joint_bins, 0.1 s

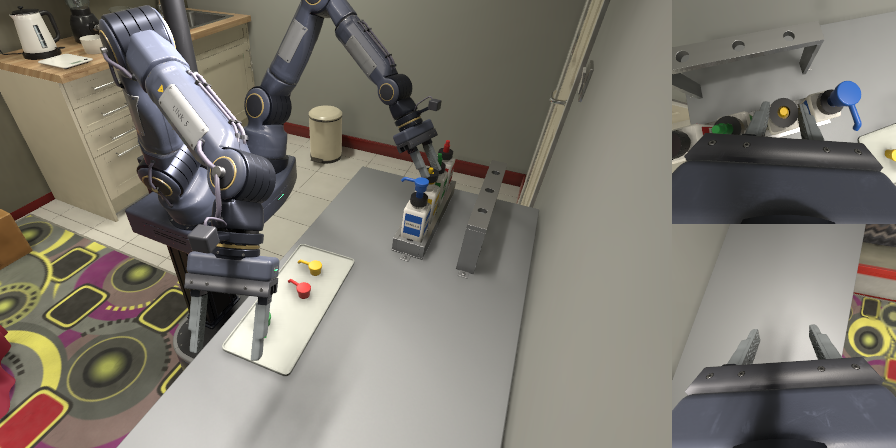R joints -9 21 -37 85 -44 49 69, 495 -538 265, 19 -59 -79, -95 -32 0, 72. L joints -8 26 -5 103 -16 16 -7, 583 160 188, 59 -22 -78, -33 -94 1, 40. Torso joints 527. Base. Camera 766 -763 722, -35 71 -62, 90 44 0

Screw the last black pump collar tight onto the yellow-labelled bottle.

128 128 128 128 128 128 128 166 128 128 128 128 128 128 128 71 128 128 128 128
